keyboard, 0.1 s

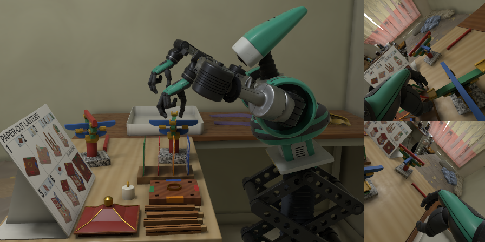R -94 257 1791, 1 100 0, -94 1 -33, 36, tips 15 21 125, 24 72 126, 6 72 126, -10 40 66, -21 39 59. L -35 297 1451, 0 100 -1, 100 0 6, 40, tips 15 -19 125, 24 -74 125, 6 -74 125, -10 -40 65, -22 -40 57. Base. Camera 498, 0 22 98, 100 0 0

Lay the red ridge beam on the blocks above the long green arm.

R> a20 f13 s4 e1 L> d6 r12 s16 e2 x1
